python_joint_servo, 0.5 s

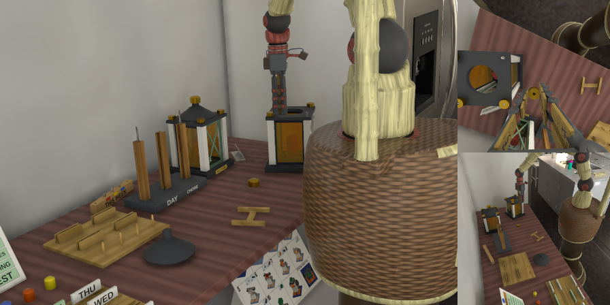R joints 35 20 33 86 1 41 -64, 513 -333 251, 0 1 -100, -48 88 1, 25. Torso joints 425. Base. Camera -476 1175 697, 60 -74 -31, -79 -61 -7
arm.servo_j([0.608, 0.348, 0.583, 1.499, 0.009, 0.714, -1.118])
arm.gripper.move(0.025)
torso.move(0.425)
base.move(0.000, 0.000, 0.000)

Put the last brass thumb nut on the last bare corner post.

arm.servo_j([0.715, 0.398, 0.561, 1.438, -0.001, 0.740, -1.587])
arm.gripper.move(0.013)
